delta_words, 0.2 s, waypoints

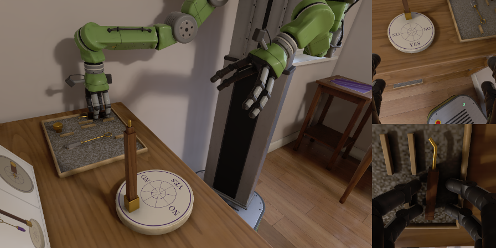R -275 404 744, 0 100 0, -58 0 81, 29, tips 19 -22 147, 18 22 147, -18 22 146, -18 -23 147. L 137 210 537, -65 72 -24, -40 -5 92, 126, tips 18 74 147, 18 -74 147, -18 -74 147, -18 74 147. Camera 430, 5 49 87, 100 -10 0

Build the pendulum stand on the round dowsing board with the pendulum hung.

R right 2 up 1 near 1 cw 2 close 5t500504500i500496500m500496500r500505500 L right 0 tipaway 0
